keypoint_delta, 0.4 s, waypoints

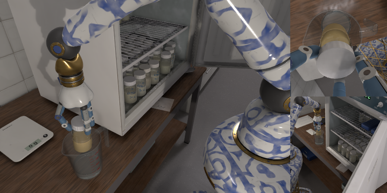R -181 439 459, 2 100 -3, 99 -1 17, 42, tips 0 -38 148, 17 22 157, -17 12 156. Camera 576, 1 59 81, 100 -1 0

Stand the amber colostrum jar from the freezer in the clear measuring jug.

R502571499514500502484500497t500515496i492485498m504495498
